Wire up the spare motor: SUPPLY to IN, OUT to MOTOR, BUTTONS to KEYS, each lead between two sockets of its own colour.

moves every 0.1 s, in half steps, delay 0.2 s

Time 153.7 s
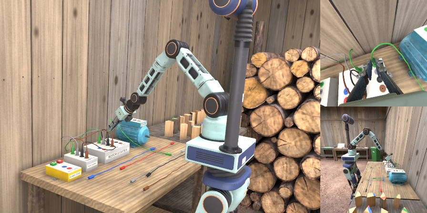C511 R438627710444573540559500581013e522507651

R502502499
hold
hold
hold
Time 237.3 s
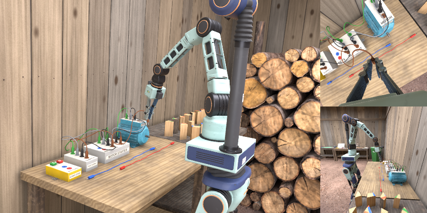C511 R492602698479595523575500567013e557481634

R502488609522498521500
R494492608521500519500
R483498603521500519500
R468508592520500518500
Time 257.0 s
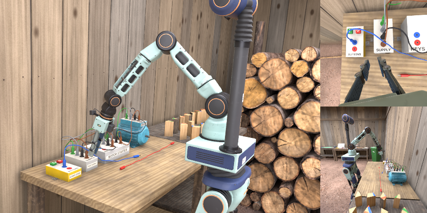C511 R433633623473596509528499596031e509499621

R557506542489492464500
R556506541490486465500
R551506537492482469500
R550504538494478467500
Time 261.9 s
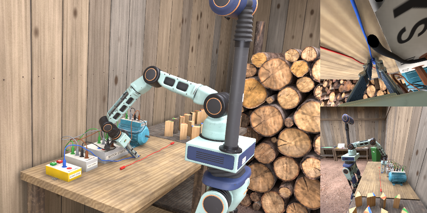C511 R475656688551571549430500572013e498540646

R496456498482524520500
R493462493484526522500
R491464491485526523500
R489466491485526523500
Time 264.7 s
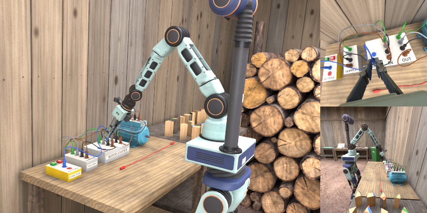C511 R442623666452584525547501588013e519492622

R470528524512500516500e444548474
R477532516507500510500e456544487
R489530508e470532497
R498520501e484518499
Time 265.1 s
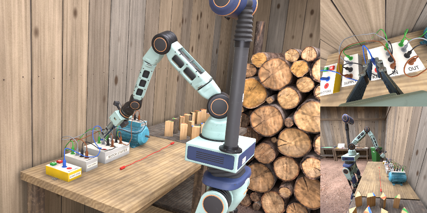C511 R435626670440573533549500587013e505500611

R502510499e494508499
Re498502501
hold
hold
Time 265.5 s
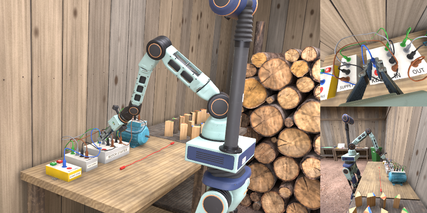C511 R433631671439571534549500587013e501505610

hold
R498508501503500500500
R498516501504500502500
R498522501
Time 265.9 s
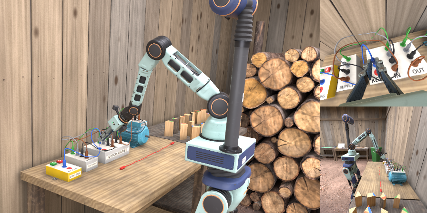C511 R433631671439572534549500587013e501505610

R501524502
R500516500
hold
hold
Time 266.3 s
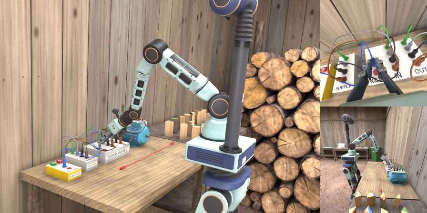C511 R433635672438570536549499587013e497509609

hold
R500516500
R500530500
R500536500
R502542499
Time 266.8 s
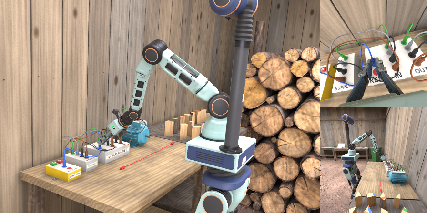C511 R433636672438570536549499587013e497510609

R500538500
hold
hold
hold
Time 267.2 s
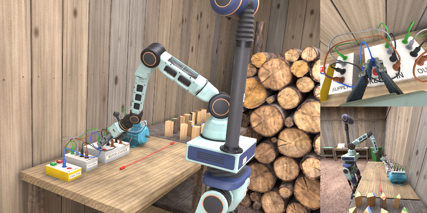C511 R433638672436568537549499587013e494514609

R502512499
R502498499497500492510
R503496500
hold
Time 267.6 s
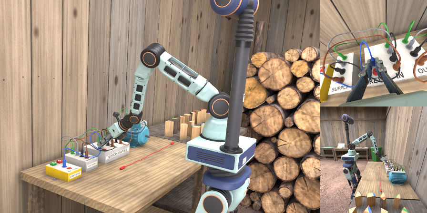C511 R433639672437569536549499587013e495513609

hold
R503496498499500498508
R521478488498500497500
R540462476495500493500
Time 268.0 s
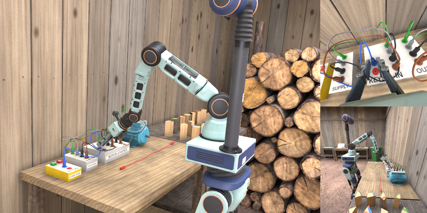C511 R433638672438570536549499587023e496512610

R548462471490500483500
R548472471485502472500
R546482475482508468500
R544488476482514468500
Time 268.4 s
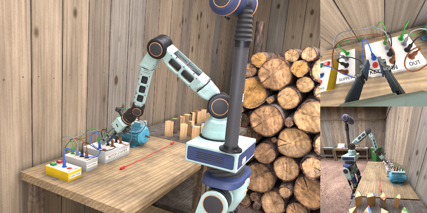C511 R440632667443576533549499587031e503502610

R540494476483520473500
R535498480483526476500
R534502478482530478500
R532506480482530481500
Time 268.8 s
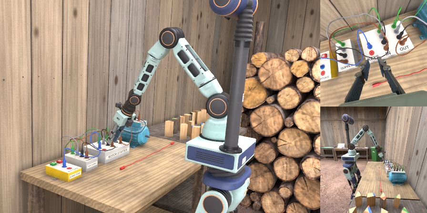C511 R450629662464589527557498582031e515493617

R532508480480528482500
R530508481478528484500
R530508481480528485500
R531508478480528485500e505510528
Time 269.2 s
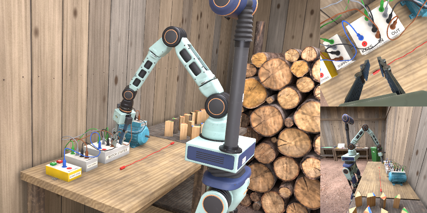C511 R457630657484597520574498567031e517492622

R531506478478530486500e506510533
R532506482477530489500
R530506481476528490500
R532508480476528490500
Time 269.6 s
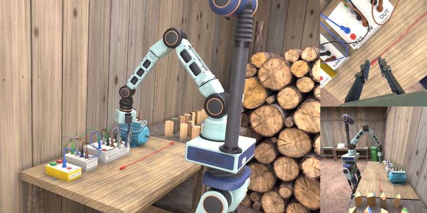C511 R464631653498600507587499549031e519494628

R529506479477528492500
R529506482475528493500
R530506481474530494500
R530506481475530496500
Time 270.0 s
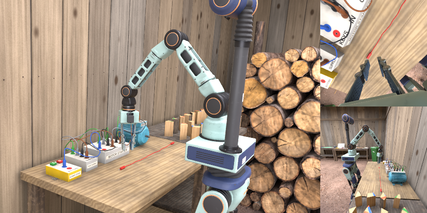C511 R470633648504599489596499529031e520496634

R530506481476528497500
R529506479474528499500
R530508481473530500500
R529508482474528501500
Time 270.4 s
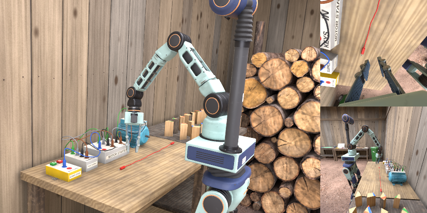C511 R477634644503595470600499508031e525498642

R529510482475528503500
R526512481476528505500
R526516484475530506500
R524520485476530507500
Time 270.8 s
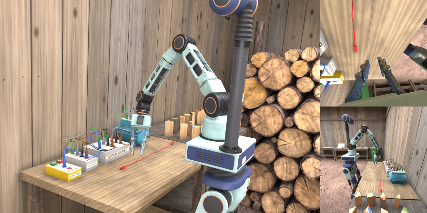C511 R483636639494588453599499486031e532501651

R519526489474530509500
R508532494475528510500
R487544509480524510500
R462550522484516509500
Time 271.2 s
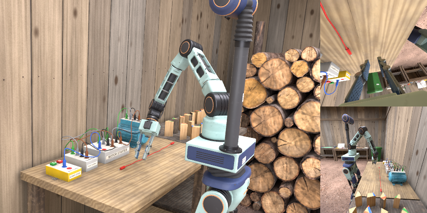C511 R488640636477577441593500464031e542507663

R438538534491508504500e483568532
R429522541
R436510538
R448506530
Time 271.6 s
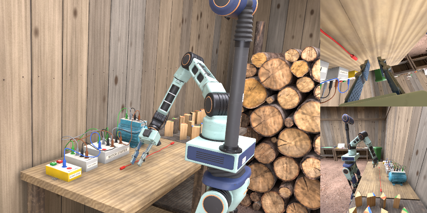C511 R481649640465568435588499452031e544523674

R460506524
R474504516
R487502507
hold
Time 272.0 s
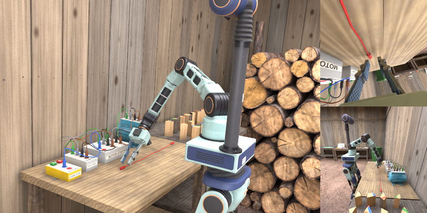C511 R469651647466568435588499452031e536529674

hold
hold
hold
R500510500503500500492
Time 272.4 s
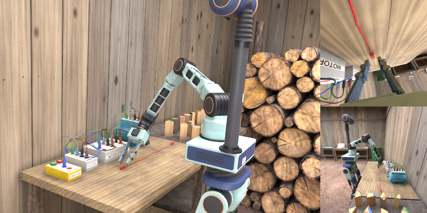C511 R467652648465568436588499452031e535530673

R499520498506500498500
R498526497
R496524498
R498516501502500499500
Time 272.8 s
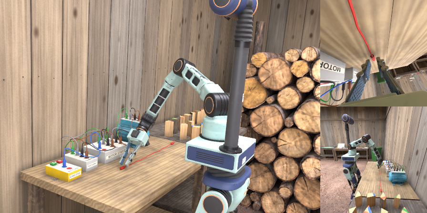C511 R467654647466570437588500452023e535530673

hold
hold
R500500500501500502484
hold
